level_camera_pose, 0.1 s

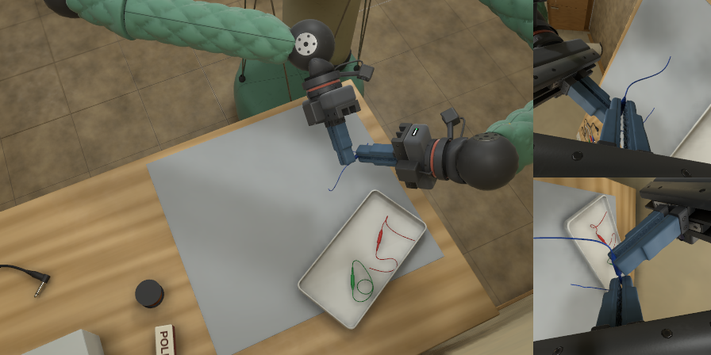R 134 772 402, 32 51 -80, 39 -84 -38, 3. L 168 773 410, -78 52 35, 39 84 -38, 6. Camera 914, -1 90 43, 100 1 0
R533693351532551420539416462003 L542693352422552535539584462006

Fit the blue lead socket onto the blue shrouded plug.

R534693351533551420539416462000 L542693352422552535539584462000
